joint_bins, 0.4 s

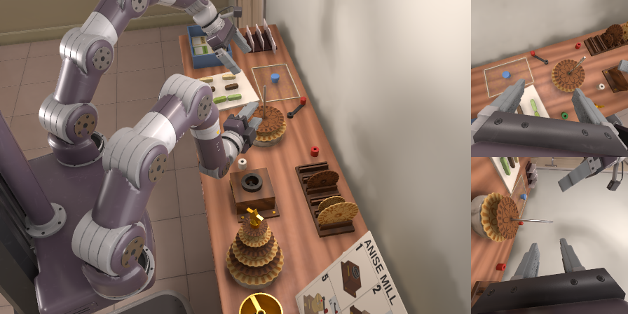R joints -35 45 27 99 -1 -79 76, 529 145 194, 81 59 -4, -11 21 97, 42. L joints 30 40 12 72 -135 -50 -103, 590 358 226, 46 -36 -81, -69 -72 -8, 94. Torso joints 774. Base. Camera 96 -701 1035, 27 63 -73, 90 -43 -3

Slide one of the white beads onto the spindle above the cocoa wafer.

107 123 131 135 174 135 173 114 128 128 128 128 128 128 128 255 128 128 128 128
